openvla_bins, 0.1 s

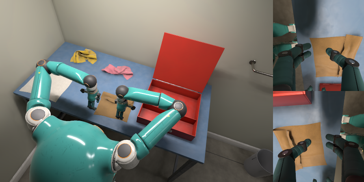R -92 144 1096, -7 60 80, -34 74 -58, 37, tips 0 -28 146, 12 26 147, -12 27 146. L -270 88 1123, -6 60 80, 34 -74 58, 37, tips 0 28 146, 12 -27 146, -12 -27 147. Base. Camera 1053, 7 -60 -79

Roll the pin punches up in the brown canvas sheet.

128 129 130 128 128 128 75 128 128 128 128 128 128 128 128 128 128 129 129 128 126 127 75 128 128 128 128 128 128 128 128 128 128 128 128
